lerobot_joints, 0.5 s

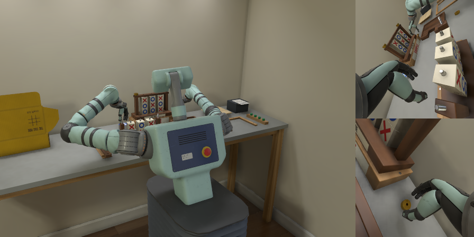R joints 86 49 -20 42 86 -86 6, 773 -362 837, 0 1 -100, 95 31 0, 41, tips 13 12 105, 18 66 106, 4 66 105. L joints 87 64 -34 114 114 -99 51, 549 122 937, 0 0 -100, -70 72 0, 43, tips 13 -12 105, 18 -67 105, 4 -68 105. Torso joints 92. Base. Camera -990 629 1526, 82 -46 -34, -48 -88 2
{"right_j1.pos": 86.1, "right_j2.pos": 49.1, "right_j3.pos": -19.6, "right_j4.pos": 42.1, "right_j5.pos": 85.8, "right_j6.pos": -85.6, "right_j7.pos": 5.8, "right_grip.pos": 51, "right_thumb_x.pos": 12.5, "right_thumb_y.pos": 12.3, "right_thumb_z.pos": 104.6, "right_index_x.pos": 18.0, "right_index_y.pos": 66.0, "right_index_z.pos": 105.6, "right_middle_x.pos": 3.5, "right_middle_y.pos": 66.2, "right_middle_z.pos": 105.3, "left_j1.pos": 87.2, "left_j2.pos": 63.6, "left_j3.pos": -34.2, "left_j4.pos": 113.5, "left_j5.pos": 113.6, "left_j6.pos": -98.7, "left_j7.pos": 51.5, "left_grip.pos": 54, "left_thumb_x.pos": 12.8, "left_thumb_y.pos": -11.5, "left_thumb_z.pos": 104.6, "left_index_x.pos": 17.7, "left_index_y.pos": -67.4, "left_index_z.pos": 105.3, "left_middle_x.pos": 3.9, "left_middle_y.pos": -67.6, "left_middle_z.pos": 105.3, "t1.pos": 92.1, "forward.pos": 0.0, "left.pos": 0.0, "turn_left.pos": 0.0}

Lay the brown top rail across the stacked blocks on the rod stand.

{"right_j1.pos": 86.0, "right_j2.pos": 48.9, "right_j3.pos": -19.7, "right_j4.pos": 41.8, "right_j5.pos": 85.6, "right_j6.pos": -85.4, "right_j7.pos": 5.5, "right_grip.pos": 51, "right_thumb_x.pos": 12.4, "right_thumb_y.pos": 12.5, "right_thumb_z.pos": 104.6, "right_index_x.pos": 17.2, "right_index_y.pos": 66.2, "right_index_z.pos": 105.6, "right_middle_x.pos": 3.5, "right_middle_y.pos": 66.2, "right_middle_z.pos": 104.9, "left_j1.pos": 71.6, "left_j2.pos": 67.3, "left_j3.pos": -21.6, "left_j4.pos": 109.4, "left_j5.pos": 127.6, "left_j6.pos": -99.8, "left_j7.pos": 18.0, "left_grip.pos": 54, "left_thumb_x.pos": 12.9, "left_thumb_y.pos": -11.3, "left_thumb_z.pos": 104.6, "left_index_x.pos": 18.0, "left_index_y.pos": -67.9, "left_index_z.pos": 105.3, "left_middle_x.pos": 3.9, "left_middle_y.pos": -67.4, "left_middle_z.pos": 105.2, "t1.pos": 93.2, "forward.pos": -0.1, "left.pos": 0.0, "turn_left.pos": 0.0}
